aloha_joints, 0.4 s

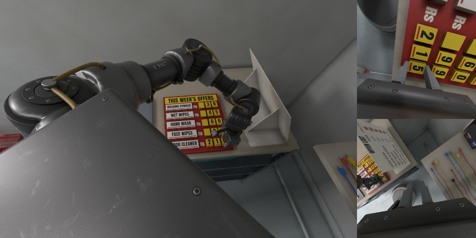R joints -55 147 69 82 -75 26 113, 624 -274 470, 23 19 -96, 47 -88 -6, 20. L joints 74 12 -108 85 -67 -14 123, 480 98 30, 0 0 -100, 65 76 0, 39. Torso joints 838. Base. Head 44 58. Camera 100 48 720, 38 37 -85, 70 -72 0
[1.287, 0.202, -1.891, 1.486, -1.168, -0.244, 2.141, 0.35, -0.964, 2.559, 1.206, 1.426, -1.314, 0.452, 1.978, 0.18, 0.838, 0.000, 0.000, 0.000, 0.770, 1.007]

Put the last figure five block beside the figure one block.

[1.286, 0.201, -1.892, 1.482, -1.166, -0.245, 2.138, 0.49, -0.964, 2.559, 1.206, 1.426, -1.314, 0.452, 1.978, 0.18, 0.838, 0.000, 0.000, 0.000, 0.767, 1.006]
